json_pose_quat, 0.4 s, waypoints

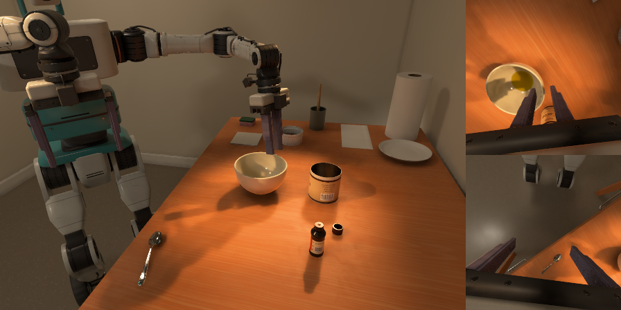R 474 8 214, 0 0 -100, 0 100 0, 128. L 519 492 104, 19 -1 -98, -34 94 -7, 33. Camera 1158 26 508, -78 40 -47, 48 88 -5
{"right": {"position": [0.474, 0.008, 0.214], "rotation": [0.000, 0.000, 1.000, 0.000], "gripper": 0.128}, "left": {"position": [0.519, 0.492, 0.104], "rotation": [0.091, -0.176, 0.980, -0.021], "gripper": 0.033}}

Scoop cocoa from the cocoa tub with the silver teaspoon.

{"left": {"position": [0.520, 0.493, 0.083], "rotation": [0.092, -0.176, 0.980, -0.019]}}
